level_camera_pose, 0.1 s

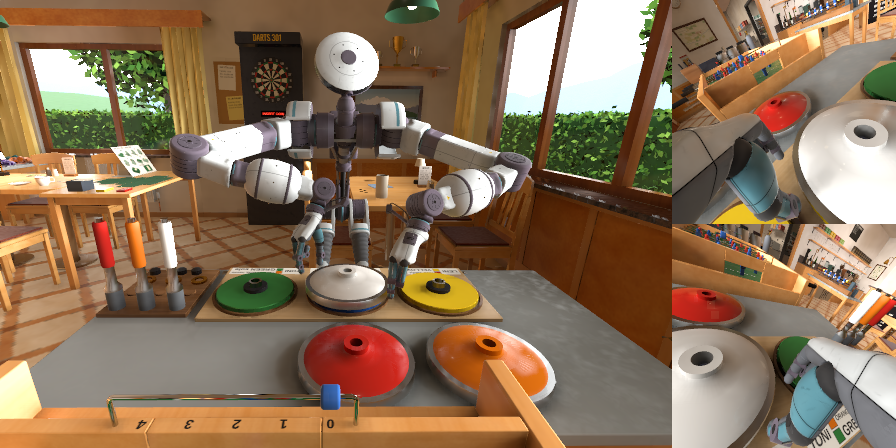R -80 433 964, 12 99 -11, -65 0 -76, 42, tips 21 15 153, 21 100 154, 9 54 93. L 169 434 823, -14 99 5, 34 0 94, 41, tips 22 -15 154, 21 -100 155, 8 -54 93. Base. Camera 505, 0 29 96, 100 -1 0
R480608491512599489435500424042t500500500i500500500m500500500 L542608456486599505534500594041t500500500i500500500m500500500 B500500500

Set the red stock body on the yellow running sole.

R478600490512599489433500426039t500501500i500499500 L542601451486599506537500593040t499500500i500501500
